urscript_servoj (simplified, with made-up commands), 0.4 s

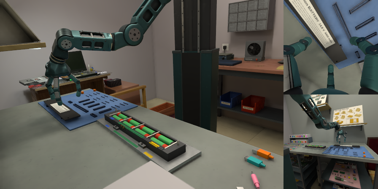R joints 25 37 62 -30 -72 -130, 549 -276 932, -1 0 -100, -30 96 1, 106, tips 0 -61 153, 53 31 153, -53 31 153. Torso joints 778. Base. Camera 943 507 1161, -72 -63 -29, -64 77 -8
servoj([0.4350, 0.6431, 1.0742, -0.5249, -1.2599, -2.2633])
rq_move(72)
set_thumb([0.000, -0.061, 0.153])
set_index([0.053, 0.031, 0.153])
set_middle([-0.053, 0.031, 0.153])
set_torso([0.778])
set_base([0.000, 0.000, 0.0000])

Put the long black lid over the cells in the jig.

servoj([0.5486, 0.8192, 0.7301, -0.5124, -1.0471, -2.2820])
set_index([0.054, 0.030, 0.153])
set_middle([-0.054, 0.031, 0.153])
set_base([0.000, 0.000, 0.0001])
